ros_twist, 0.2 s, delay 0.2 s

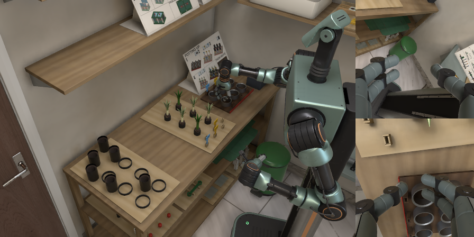R 437 -505 142, 2 -12 -99, 92 -40 6, 19, tips 0 -19 146, 12 17 147, -12 17 147. L 208 50 254, -8 -84 -53, -73 -31 60, 44, tips 0 31 145, 12 -30 147, -12 -30 147. Base. Camera 280 1110 1409, 19 -72 -67, -97 -26 0

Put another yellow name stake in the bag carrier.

right_twist: {linear: {x: -0.071, y: 0.176, z: -0.020}, angular: {x: -0.29, y: 0.17, z: 0.03}}
right_gripper: {position: 0.019}
right_thumb: {thumb_x: 0.000, thumb_y: 0.000, thumb_z: 0.000}
right_index: {index_x: 0.000, index_y: 0.000, index_z: 0.000}
right_middle: {middle_x: 0.000, middle_y: 0.000, middle_z: 0.000}
left_twist: {linear: {x: -0.002, y: 0.001, z: 0.000}, angular: {x: 0.00, y: 0.00, z: 0.00}}
left_gripper: {position: 0.045}
left_thumb: {thumb_x: 0.000, thumb_y: 0.000, thumb_z: 0.000}
left_index: {index_x: 0.000, index_y: 0.000, index_z: 0.000}
left_middle: {middle_x: 0.000, middle_y: 0.000, middle_z: 0.000}
cmd_vel: {linear: {x: 0.000, y: 0.000}, angular: {z: 0.00}}
